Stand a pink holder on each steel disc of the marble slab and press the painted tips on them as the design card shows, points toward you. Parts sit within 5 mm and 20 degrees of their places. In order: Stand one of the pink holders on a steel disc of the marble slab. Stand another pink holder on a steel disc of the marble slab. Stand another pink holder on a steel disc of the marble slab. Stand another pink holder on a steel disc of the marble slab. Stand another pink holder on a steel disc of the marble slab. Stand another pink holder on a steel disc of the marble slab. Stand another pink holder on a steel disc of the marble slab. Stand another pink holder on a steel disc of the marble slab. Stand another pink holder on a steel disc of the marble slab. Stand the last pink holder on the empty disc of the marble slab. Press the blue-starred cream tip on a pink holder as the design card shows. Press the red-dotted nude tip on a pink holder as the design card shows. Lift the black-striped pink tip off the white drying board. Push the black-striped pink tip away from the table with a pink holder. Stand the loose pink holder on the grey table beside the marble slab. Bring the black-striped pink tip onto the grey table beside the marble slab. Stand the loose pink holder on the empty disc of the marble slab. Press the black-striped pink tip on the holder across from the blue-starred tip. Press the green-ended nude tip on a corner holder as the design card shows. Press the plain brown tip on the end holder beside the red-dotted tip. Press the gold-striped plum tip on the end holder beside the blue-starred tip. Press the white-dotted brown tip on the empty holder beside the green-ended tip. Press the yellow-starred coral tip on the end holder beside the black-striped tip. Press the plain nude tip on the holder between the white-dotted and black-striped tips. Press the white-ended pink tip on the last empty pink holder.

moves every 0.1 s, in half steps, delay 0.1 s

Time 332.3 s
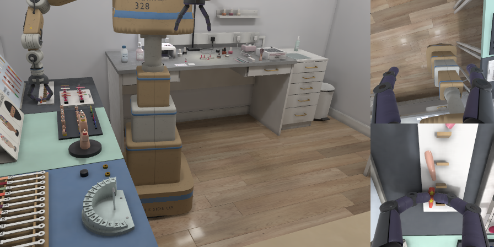C525 R323659637500600500595500531004t500489630i500510630e324540666 L510554616500600500402500481126t500575646i500426647e548479654

R488496508500494500500
R486496509501494502500
R488496508500494500500t500501499
Ri500499500
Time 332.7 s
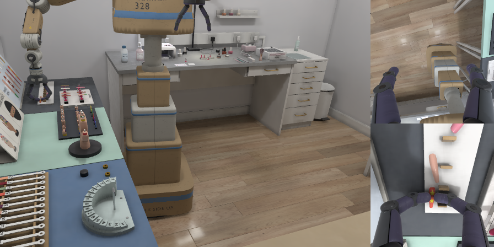C525 R321658638500600500594500534004t500490630i500510630e324540666 L510554616500600500402500481126t500575646i500426647e548479654

R499498504t500498500i500501500
Rt500498500i500503500
hold
Ri500502500
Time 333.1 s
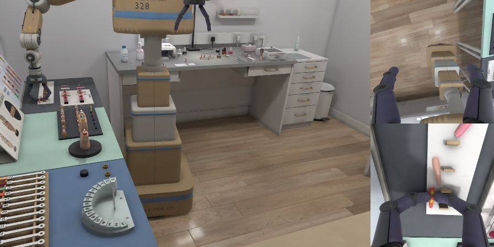C525 R320659638500600500594500535006t500488630i500511630e324540667 L510554616500600500402500481126t500575646i500426647e548479654

hold
R503490501
R502484499500498500500t500497500i500502500
R504482492500490500500i500503500
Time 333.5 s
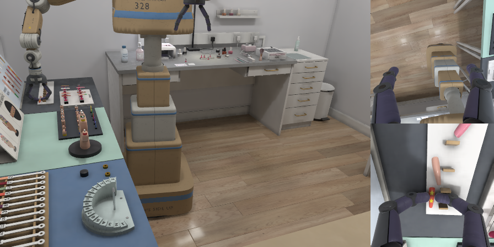C525 R321658638500600500594500535008t500488629i500512630e324540667 L510554616500600500402500481126t500575646i500426647e548479654

R506486487500484500500
R507490489498486501500
hold
hold
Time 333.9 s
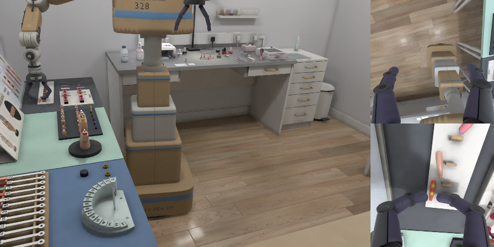C525 R321656636500600500590500543014t500485630i500515630e324538666 L510554616500600500402500481126t500575646i500426647e548479654

hold
R501506502500502500500
R501514502
R501512502501502502500
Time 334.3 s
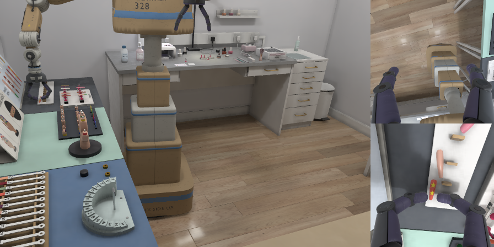C525 R321657636500600500590500543014t500485630i500515630e324539666 L510554616500600500402500481126t500575646i500426647e548479654

R501506502t500506500i500495500
hold
R501498502500500500500
Rt500503500i500495500
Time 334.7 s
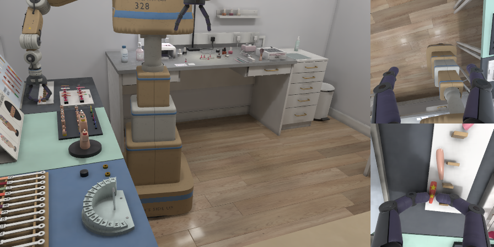C525 R321659636500600500591500542007t500489630i500513630e325541666 L510554616500600500402500481126t500575646i500426647e548479654

Rt500503500i500496500
Ri500496500
Rt500499499i500498499
Rt500500499i500496498
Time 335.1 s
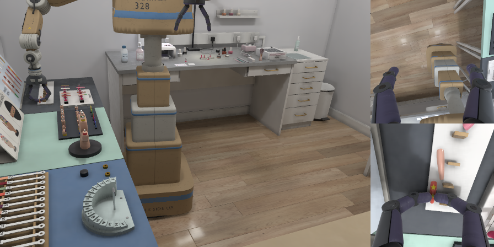C525 R321659636500600500591500542003t500491630i500510631e325541665 L510554616500600500402500481126t500575646i500426647e548479654

hold
R501494502t500502499
R501484504
R507462508500494500500
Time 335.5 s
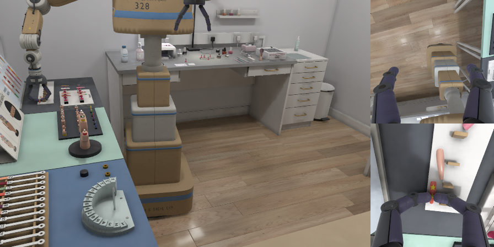C525 R321659636500600500591500542002t500490629i500509630e325541665 L510554616500600500402500481126t500575646i500426647e548479654

R516444518500484500500
R537442540500460500500
R558452561502440499500
R569464572502430499500
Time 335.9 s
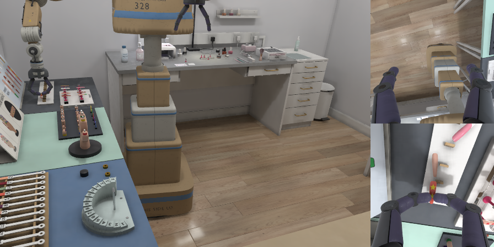C525 R325649640499600500583501555002t500490629i500509630e321531668 L510554616501600500402501481126t500575646i500426647e548479654

R570474578503424501500
R569484574501424502500
R571488573500424500500
R570492576502424499500
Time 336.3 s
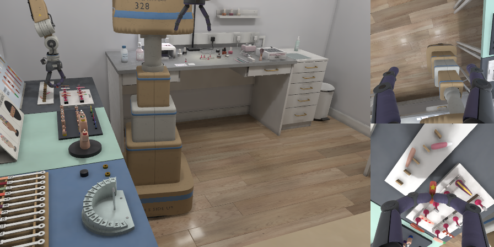C525 R340644655498600500542501591002t500490629i500509630e320524670 L510554616500600500402500481126t500575646i500426647e548479654

R570494576503426501500
R569500572501428502500
R560504564498436501500
R544510550500452500500
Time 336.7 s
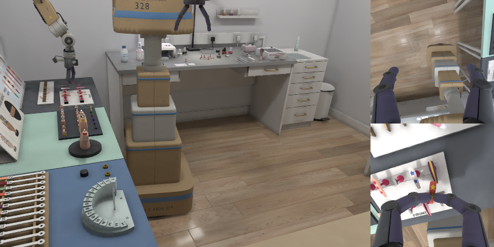C525 R354643670497600500489500599002t500490629i500509630e320528671 L510554616500600500402500481126t500575646i500426647e548479654

R527512531500470500500
R514506516500484500500
R506500506
R503498503
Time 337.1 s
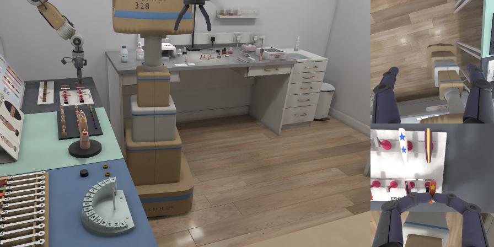C525 R361645677497600499464500593002t500490629i500509630e321534673 L510554616500600500402500481126t500575646i500426647e548479654

hold
hold
R507500496503496501500
R509502489505492503500
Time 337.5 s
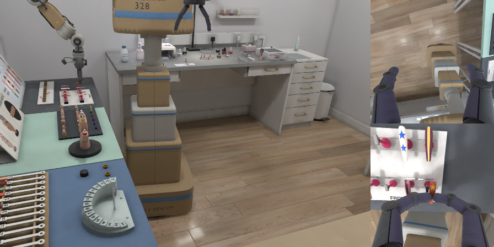C525 R361646677496600500463499593002t500490629i500509630e321534673 L510554616500600500402500481126t500575646i500426647e548479654

R507504489
R501506497503498501500
R501506502
R501504504
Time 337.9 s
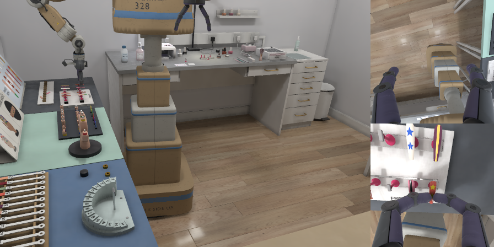C525 R362647675496600502460496592002t500490629i500509630e322537672 L510554616500600500402500481126t500575646i500426647e548479654

R501502504t500501500i500499500
Rt500499500i500501500
Rt500497500i500503500
hold
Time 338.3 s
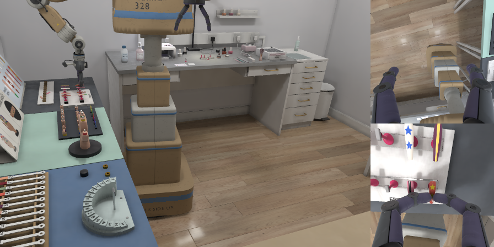C525 R362648675496600502460496592003t500490629i500509630e322538672 L510554616500600500402500481126t500575646i500426647e548479654

Ri500503500
Rt500498500
hold
R503496501
R503488501
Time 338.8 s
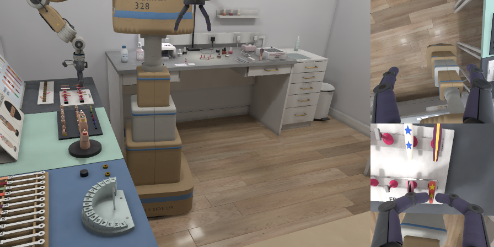C525 R362648675496600502460496592009t500487629i500513630e322538672 L510554616500600500402500481126t500575646i500426647e548479654

R501482502498506501500t500494500i500506500
R499480503497538499500t500483501i500518500
R499484503499572498500t500482502i500518500
R498490501499588498500
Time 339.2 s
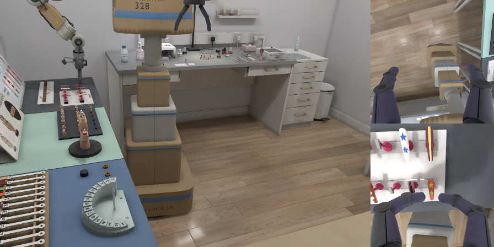C525 R362645675496600502478497597029t500476630i500522630e321535672 L510554616500600500402500481126t500575646i500426647e548479654

R499494498497592499500
R498498501497592499500i500503500
R499500503497594499500
R499500503497592499500t500500499
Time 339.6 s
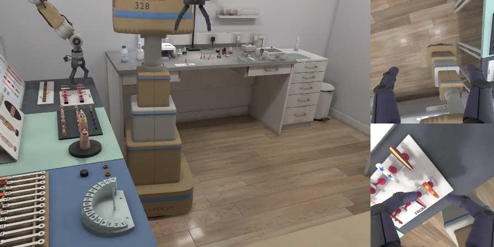C525 R362644675499600502544498590048t500467631i500532630e321533672 L510554616500600500402500481126t500575646i500426647e548479654

R501500502496588499500
R500500500496582501500
R501500502498568501500
R501498502498540501500
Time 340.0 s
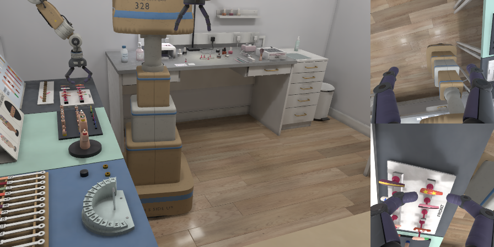C525 R361645675500600500588500547048t500467631i500532630e321532672 L510554616500600500402500481126t500575646i500426647e548479654

hold
R503498501500502500500
hold
hold
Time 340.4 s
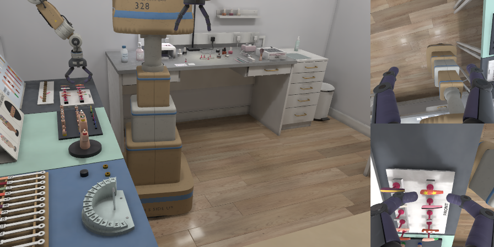C525 R361645674500600500593500536048t500467630i500532630e321533673 L510554616500600500402500481126t500575646i500426647e548479654

R511496507
R520498510
R527500512
R527504512e507524496
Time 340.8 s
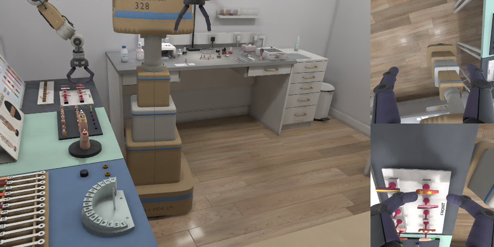C525 R364645675500600500593500536048t500467630i500532630e321534673 L510554616500600500402500481126t500575646i500426647e548479654

R518508509
R506508504
R501500504
R499488503t500505500i500494500
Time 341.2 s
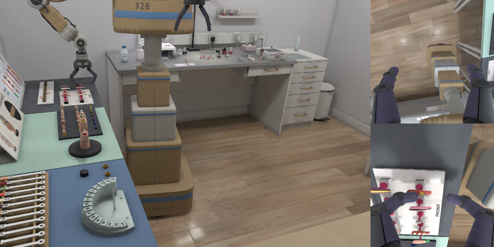C525 R367647677500600500593500536048t500468630i500532630e322538672 L510554616500600500402500481126t500575646i500426647e548479654

R482478491500498500500t500511500i500488500
R463472477500494500500
R435476457500490500500t500512500i500488500
R411486443500488500500t500498500i500499500
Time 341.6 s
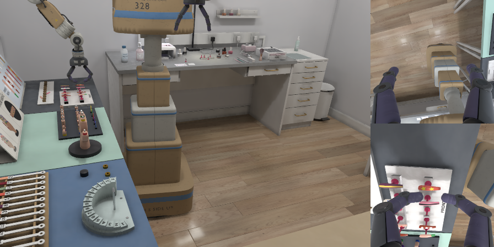C525 R361643673500600500592500539028t500477630i500522630e321532672 L510554616500600500402500481126t500575646i500426647e548479654

R401496436500486500500t500499499i500498499
R400504435500486500500t500499500i500496500
R402514436500488500500t500504500
R401522438500488500500t500505501
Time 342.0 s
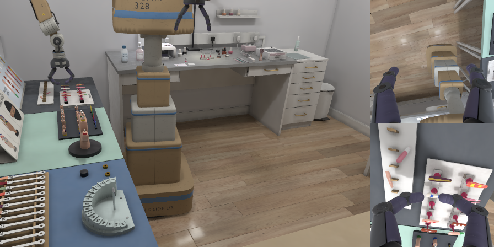C525 R340643659500600500588500548022t500478630i500518630e320522671 L510554616500600500402500481126t500575646i500426647e548479654

R411534441500488500500t500505500
R426542451498490501500t500501499i500498499
R451542468498492501500t500501498i500496498
R477536487t500499500i500499500
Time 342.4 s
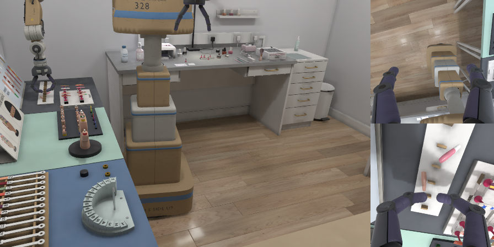C525 R322652648501600500584499555015t500483630i500514630e321528669 L510554616500600500402500481126t500575646i500426647e548479654

R492520496t500502500i500497499
R500506500499500503500t500501501i500502501
Ri500502501
hold
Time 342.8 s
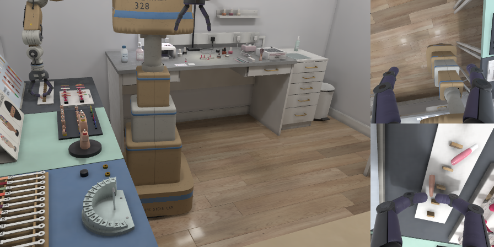C525 R320656646500600500583500556012t500484630i500513629e322534669 L510554616500600500402500481126t500575646i500426647e548479654

R501498504500502500500i500502501
R499506504500512500500
R495512504500520500500
R496510501500516500500
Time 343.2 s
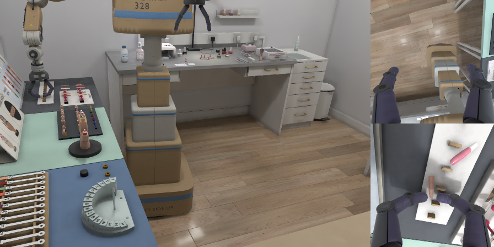C525 R320657647500600500586499551014t500484630i500515631e322535669 L510554616500600500402500481126t500575646i500426647e548479654

R499506503t500505500i500495500
hold
R501498504499500503500t500505500
Rt500503500i500495500
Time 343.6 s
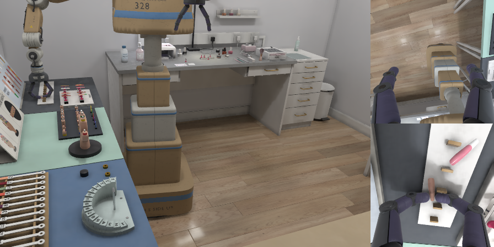C525 R320659647500600500588500547007t500488630i500512630e323537669 L510554616500600500402500481126t500575646i500426647e548479654

Rt500503500i500495500
Rt500503500i500495500
Rt500503500i500495500
Rt500500499i500498499
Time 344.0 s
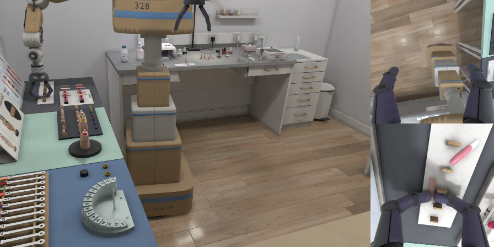C525 R319659647500600500588500547002t500490630i500509631e322536669 L510554616500600500402500481126t500575646i500426647e548479654

Rt500501498i500496497
R501498497
R501496491t500503499i500495498
R503496491
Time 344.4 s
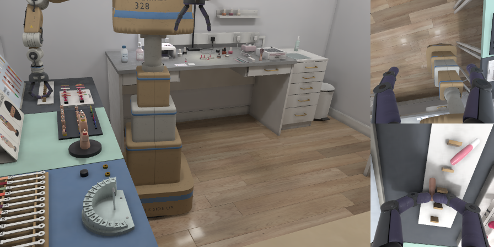C525 R319659646500600500588500547002t500490629i500508630e323537669 L510554616501600500402501481126t500575646i500426647e548479654

R504496494t500502499i500497499
Rt500500499i500499499
Rt500499499i500501499
R501498502t500497500i500503500
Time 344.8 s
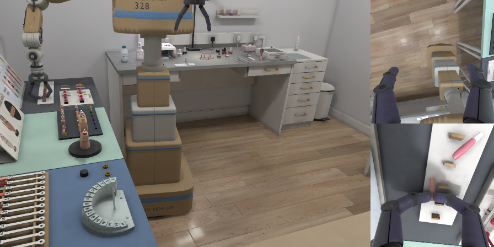C525 R320659645500600500588500547002t500490630i500508630e323537668 L510554616500600500402500481126t500575646i500426647e548479654

Rt500497500i500503500
R501496502t500498500i500503500
hold
R501490502
R501486504t500498500i500503500
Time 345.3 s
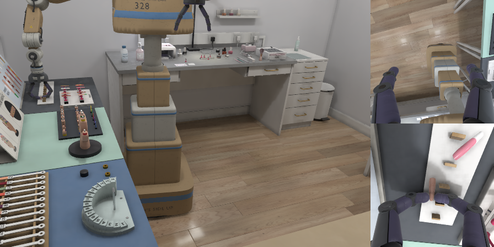C525 R320659644500600500588500547008t500487629i500512630e323537668 L510554616500600500402500481126t500575646i500426647e548479654

R498484507
R498486511t500498501
R499490509i500501501
hold
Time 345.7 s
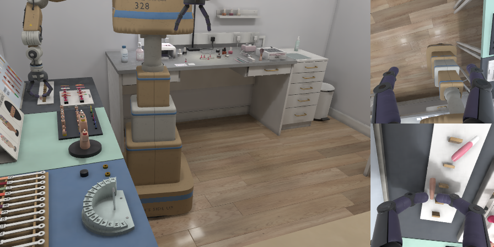C525 R319656645500600500588501547012t500485630i500514630e322535669 L510554616500600500402500481126t500575646i500426647e548479654

hold
R501496502
hold
R501504502
R501514502
R501512502
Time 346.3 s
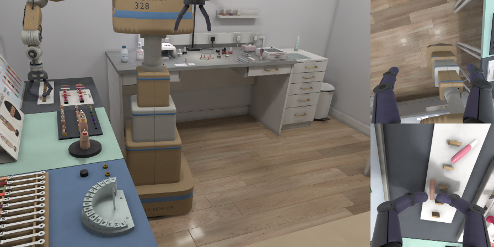C525 R319656646500600500588500547013t500485630i500515631e322535669 L510554616500600500402500481126t500575646i500426647e548479654

R499506503t500506500i500495500
hold
Ri500495500
Rt500504500i500495500
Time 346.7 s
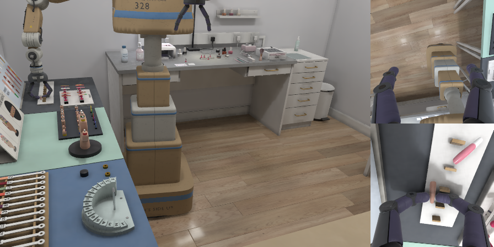C525 R319659646500600500588500547007t500489630i500512631e323537669 L510554616500600500402500481126t500575646i500426647e548479654

Rt500503500i500495500
Rt500499500i500499500
Rt500500498i500496497
Rt500501498i500496497
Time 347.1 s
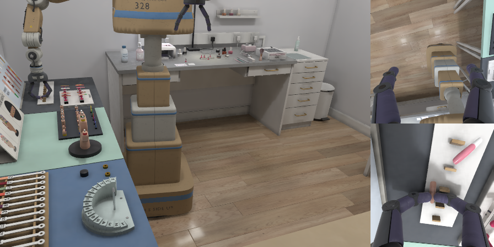C525 R319658646500600500588500547003t500490630i500510631e323537669 L510554616500600500402500481126t500575646i500426647e548479654

R501498502t500502499i500496498
R501494502
R501484502
R503460503
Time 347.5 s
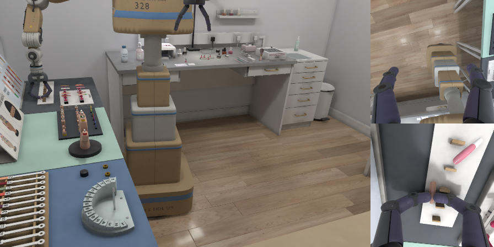C525 R319658646500600500588500547002t500490630i500509630e323537669 L510554616501600500402501481126t500575646i500426647e548479654

R510438505500494500500
R536432513502472499500
R566438520502446499500
R587456526502428499500
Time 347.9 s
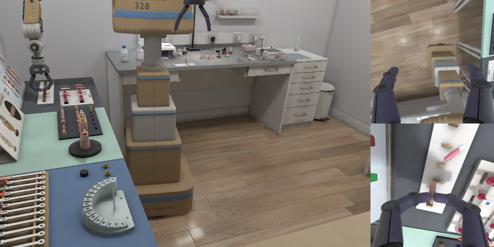C525 R323647647499600500581500558002t500490630i500509630e320526669 L510554616501600500402501481126t500575646i500426647e548479654

R594474528502422499500
R592488530503422501500
R594492529501422502500
R594496529501424502500
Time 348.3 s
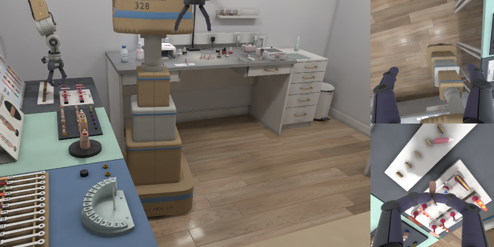C525 R343642653498600501537500593002t500490630i500509630e320523669 L510554616500600500402501481126t500575646i500426647e548479654

R594500529501422502500
R587506528500426500500
R580510526500434500500
R560514520501452502500
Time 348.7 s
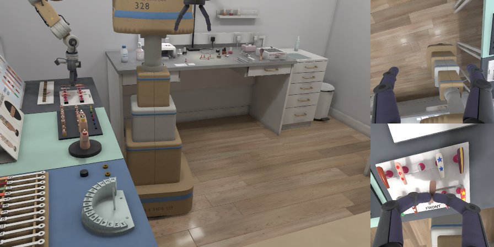C525 R362643658497600499483500598001t500490630i500508630e322533668 L510554616500600500402500481126t500575646i500426647e548479654

R536514513501470502500
R517508507500486500500
hold
hold
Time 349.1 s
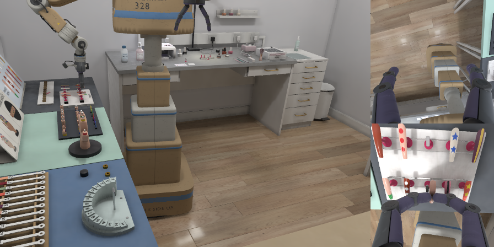C525 R369645660497600499463500593001t500490630i500508630e325542668 L510554616500600500402500481126t500575646i500426647e548479654

hold
R507500496491498499500
R511502488484496497500t500503498i500497499
R506504492489496498500
R501506497
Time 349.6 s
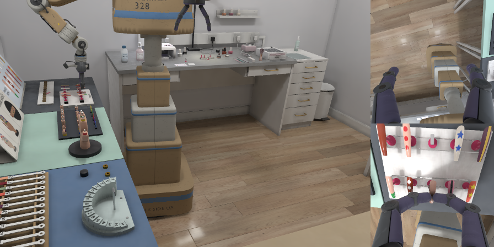C525 R370646658498600494462505592001t500490630i500508630e324542669 L510554616500600500402500481126t500575646i500426647e548479654

R503506501497500499500
R503504503t500502499i500498499
Rt500501500i500499500
R501498502t500499500i500501500
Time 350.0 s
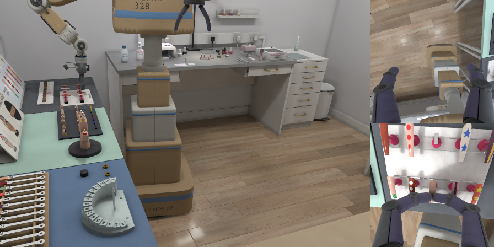C525 R370648658499600491462508592001t500491630i500509630e324542669 L510554616500600500402500481126t500575646i500426647e548479654

Rt500496500i500503500
hold
Ri500503500
hold
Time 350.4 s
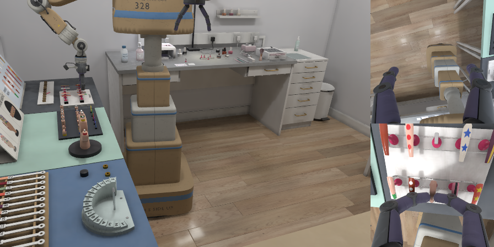C525 R370648657499600491462508592006t500488630i500510630e324542670 L510554616500600500402500481126t500575646i500426647e548479654

Ri500502500
Ri500502500
R501490504
R501482504500506500500t500495500i500508501
